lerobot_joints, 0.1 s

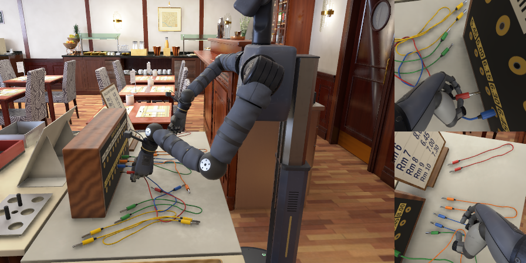R joints 83 74 -118 120 -131 46 -15, 455 -293 140, 40 64 -65, 9 -74 -67, 11, tips 17 28 106, 17 66 108, 7 43 74, -10 40 66, -21 39 59. L joints 25 10 -42 90 8 -87 159, 559 49 71, 55 -51 -66, 13 -73 67, 2, tips 16 -34 107, 20 -57 108, 6 -45 63, -10 -43 56, -22 -42 51. Torso joints 791. Camera 230 1175 635, 5 -95 -31, -100 -5 1
{"right_j1.pos": 82.5, "right_j2.pos": 74.2, "right_j3.pos": -118.0, "right_j4.pos": 120.0, "right_j5.pos": -131.4, "right_j6.pos": 46.0, "right_j7.pos": -14.6, "right_grip.pos": 12, "right_thumb_x.pos": 17.3, "right_thumb_y.pos": 28.3, "right_thumb_z.pos": 106.3, "right_index_x.pos": 17.3, "right_index_y.pos": 66.1, "right_index_z.pos": 108.1, "right_middle_x.pos": 6.5, "right_middle_y.pos": 43.5, "right_middle_z.pos": 73.9, "right_ring_x.pos": -10.2, "right_ring_y.pos": 39.9, "right_ring_z.pos": 65.8, "right_little_x.pos": -21.2, "right_little_y.pos": 39.3, "right_little_z.pos": 59.1, "left_j1.pos": 24.8, "left_j2.pos": 9.6, "left_j3.pos": -42.0, "left_j4.pos": 89.6, "left_j5.pos": 8.1, "left_j6.pos": -87.2, "left_j7.pos": 158.6, "left_grip.pos": 2, "left_thumb_x.pos": 15.9, "left_thumb_y.pos": -34.1, "left_thumb_z.pos": 106.5, "left_index_x.pos": 19.7, "left_index_y.pos": -56.8, "left_index_z.pos": 108.3, "left_middle_x.pos": 6.1, "left_middle_y.pos": -45.4, "left_middle_z.pos": 62.7, "left_ring_x.pos": -10.0, "left_ring_y.pos": -43.2, "left_ring_z.pos": 55.5, "left_little_x.pos": -22.0, "left_little_y.pos": -41.7, "left_little_z.pos": 50.9, "t1.pos": 791.4}

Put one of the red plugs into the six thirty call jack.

{"right_j1.pos": 82.5, "right_j2.pos": 74.3, "right_j3.pos": -118.0, "right_j4.pos": 120.0, "right_j5.pos": -131.4, "right_j6.pos": 46.0, "right_j7.pos": -14.6, "right_grip.pos": 12, "right_thumb_x.pos": 17.5, "right_thumb_y.pos": 28.4, "right_thumb_z.pos": 106.3, "right_index_x.pos": 17.2, "right_index_y.pos": 66.1, "right_index_z.pos": 108.2, "right_middle_x.pos": 6.5, "right_middle_y.pos": 43.5, "right_middle_z.pos": 74.1, "right_ring_x.pos": -10.3, "right_ring_y.pos": 39.8, "right_ring_z.pos": 65.7, "right_little_x.pos": -21.5, "right_little_y.pos": 39.3, "right_little_z.pos": 58.5, "left_j1.pos": 24.8, "left_j2.pos": 9.5, "left_j3.pos": -42.0, "left_j4.pos": 89.6, "left_j5.pos": 8.1, "left_j6.pos": -87.2, "left_j7.pos": 158.6, "left_grip.pos": 0, "left_thumb_x.pos": 19.0, "left_thumb_y.pos": -43.3, "left_thumb_z.pos": 102.3, "left_index_x.pos": 20.5, "left_index_y.pos": -47.9, "left_index_z.pos": 103.3, "left_middle_x.pos": 6.1, "left_middle_y.pos": -45.4, "left_middle_z.pos": 62.8, "left_ring_x.pos": -10.1, "left_ring_y.pos": -43.4, "left_ring_z.pos": 55.2, "left_little_x.pos": -21.6, "left_little_y.pos": -41.7, "left_little_z.pos": 51.1, "t1.pos": 791.4}
